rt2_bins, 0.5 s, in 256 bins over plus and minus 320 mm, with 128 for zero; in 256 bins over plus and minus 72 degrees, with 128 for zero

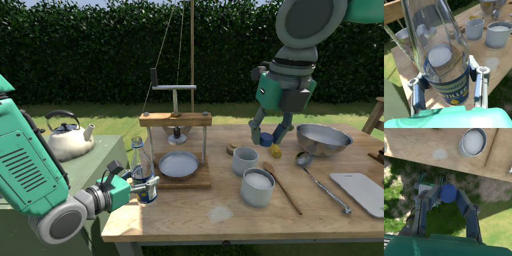R 430 -170 389, 14 0 -99, 0 -100 0, 31. L 495 134 215, 79 -54 -29, -57 -82 0, 64. Base. Head 0 27. Camera 136 -7 567, 89 0 -46, 0 -100 -1

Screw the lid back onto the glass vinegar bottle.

0 128 129 128 128 128 128 208 128 129 128 128 128 128 136 128 127 127 128 128
